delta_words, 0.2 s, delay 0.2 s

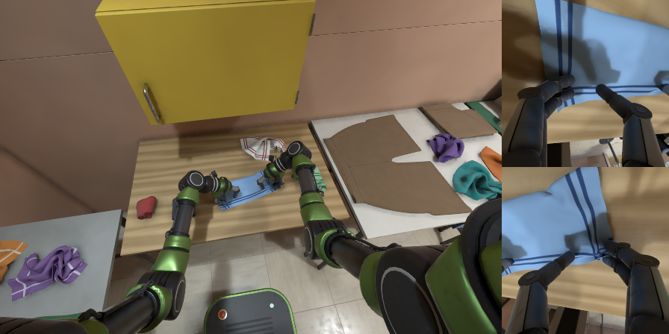R 78 847 496, -17 98 -4, 96 17 21, 41, tips 0 -24 146, 12 35 149, -12 33 148. L -94 852 437, 22 97 8, 91 -24 35, 30, tips 0 24 146, 12 -23 146, -12 -23 146. Base. Head -9 54. Camera 1654, 0 81 58, 100 0 0

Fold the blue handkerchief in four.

R left 6 up 28 away 8 tipaway 0 close 10t500501500i500489498m500491499 L left 1 down 6 near 2 tipaway 0 open 8t500499500i500493502m500490502 E500500
